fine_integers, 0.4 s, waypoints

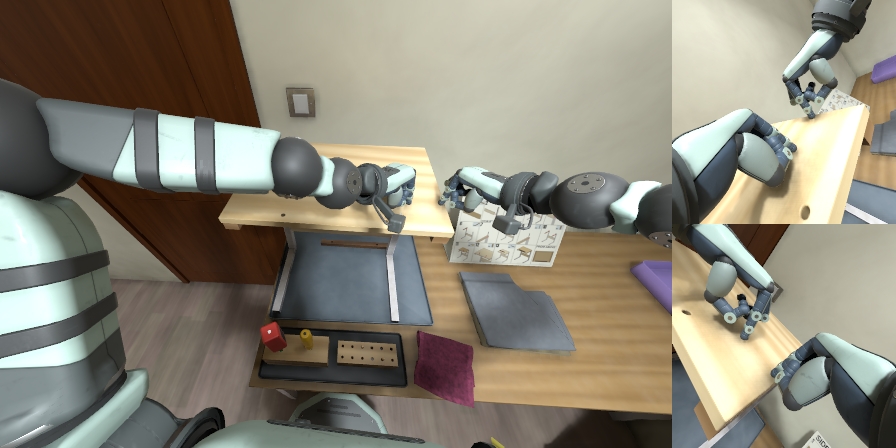R 490 -177 516, 25 36 -90, 85 36 38, 0, tips 18 37 67, 15 38 104, 5 37 62, -8 34 56. L 481 -104 519, 22 -42 -88, -74 52 -43, 0, tips 17 -37 68, 15 -41 105, 5 -37 62, -8 -34 55. Base. Head 6 48. Camera 132 6 822, 67 7 -74, 10 -100 0
49012,-17742,51599,16126,25728,6972,0,1792,3703,6742,1495,3838,10400,499,3660,6216,-796,3395,5597,48123,-10373,51860,-13319,27277,-7595,0,1738,-3721,6754,1474,-4052,10476,498,-3665,6227,-817,-3407,5549,0,0,0,968,8346

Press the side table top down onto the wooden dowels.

48882,-17797,50175,16143,25755,6935,0,1734,3740,6700,1427,4041,10518,498,3660,6207,-794,3396,5587,48078,-10302,50632,-13318,27261,-7601,0,1773,-3664,6718,1474,-4037,10500,482,-3643,6224,-796,-3397,5613,0,5,5,968,8346
